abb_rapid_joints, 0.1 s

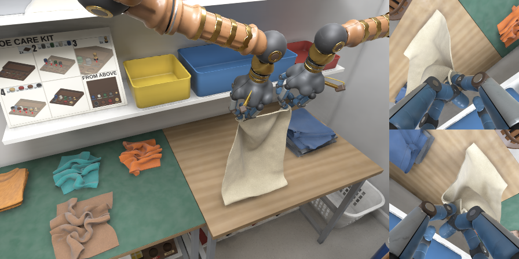R joints 47 64 -119 124 35 -84 -1, 516 -98 403, 28 0 -96, 1 100 0, 2, tips 0 -7 176, -21 0 142, -1 14 177, -72 0 179. L joints 38 77 -126 124 41 -72 11, 517 98 403, 27 0 -96, 1 100 0, 1, tips 0 7 176, -21 0 142, 0 -14 177, -72 0 179. Torso joints 785. Base. Camera -87 507 920, 72 -27 -64, -35 -94 1
T_ROB_R: MoveAbsJ [46.8,63.6,-118.9,124.5,35.4,-83.5,-1.1], vmax, fine, tool0;
T_ROB_R: g_MoveTo 2.0;
T_ROB_R: Set_thumb [0.0,-7.3,176.4];
T_ROB_R: Set_index [-20.8,0.0,141.6];
T_ROB_R: Set_middle [-0.8,14.3,177.3];
T_ROB_R: Set_ring [-71.9,0.0,178.9];
T_ROB_L: MoveAbsJ [38.1,77.2,-125.6,124.3,40.7,-72.4,11.2], vmax, fine, tool0;
T_ROB_L: g_MoveTo 1.5;
T_ROB_L: Set_thumb [0.0,6.9,176.5];
T_ROB_L: Set_index [-20.6,-0.1,142.0];
T_ROB_L: Set_middle [0.0,-14.2,177.1];
T_ROB_L: Set_ring [-72.0,0.1,178.7];
Set_torso [784.6];
Set_base [0.0,0.0,0.0];

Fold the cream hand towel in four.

T_ROB_R: MoveAbsJ [46.8,63.0,-120.1,122.7,32.4,-81.6,-1.1], vmax, fine, tool0;
T_ROB_R: g_MoveTo 0.0;
T_ROB_R: Set_thumb [0.0,4.8,168.3];
T_ROB_R: Set_index [-20.3,0.0,142.3];
T_ROB_R: Set_middle [-0.3,0.3,169.9];
T_ROB_R: Set_ring [-71.8,0.0,178.6];
T_ROB_L: MoveAbsJ [37.8,76.3,-126.7,122.4,37.6,-71.3,11.7], vmax, fine, tool0;
T_ROB_L: g_MoveTo 0.0;
T_ROB_L: Set_thumb [0.0,-5.2,168.8];
T_ROB_L: Set_index [-20.6,0.0,142.1];
T_ROB_L: Set_middle [0.4,-1.6,170.3];
T_ROB_L: Set_ring [-71.5,0.1,178.8];
Set_base [0.0,0.1,0.0];
